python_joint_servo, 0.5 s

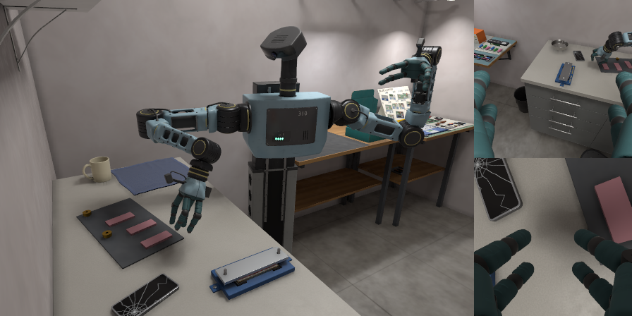R joints 85 93 -92 133 -126 85 29, 411 -422 959, 35 -38 -85, -92 -29 -25, 39, tips 19 -28 131, 19 27 131, -19 28 131, -19 -28 131. L joints 22 64 55 121 -50 95 -89, 290 300 1330, 55 -78 -29, -81 -58 4, 112, tips 19 66 131, 19 -66 131, -19 -66 131, -19 66 131. Torso joints 691. Base. Camera 1184 -394 1440, -92 16 -35, 17 98 -1
right.servo_j([1.489, 1.624, -1.605, 2.325, -2.196, 1.479, 0.513])
right.gripper.move(0.039)
right.move_thumb(0.019, -0.028, 0.131)
right.move_index(0.019, 0.027, 0.131)
right.move_middle(-0.019, 0.028, 0.131)
right.move_ring(-0.019, -0.028, 0.131)
left.servo_j([0.386, 1.122, 0.968, 2.110, -0.872, 1.667, -1.547])
left.gripper.move(0.112)
left.move_thumb(0.019, 0.066, 0.131)
left.move_index(0.019, -0.066, 0.131)
left.move_middle(-0.019, -0.066, 0.131)
left.move_ring(-0.019, 0.066, 0.131)
torso.move(0.691)
base.move(0.000, 0.000, 0.000)

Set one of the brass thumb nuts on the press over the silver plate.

right.servo_j([1.544, 2.139, -1.628, 2.274, -1.955, 1.219, 0.030])
right.move_thumb(0.019, -0.028, 0.130)
right.move_index(0.019, 0.028, 0.131)
right.move_ring(-0.019, -0.029, 0.131)
left.servo_j([0.383, 1.119, 0.968, 2.113, -0.876, 1.667, -1.548])
torso.move(0.692)
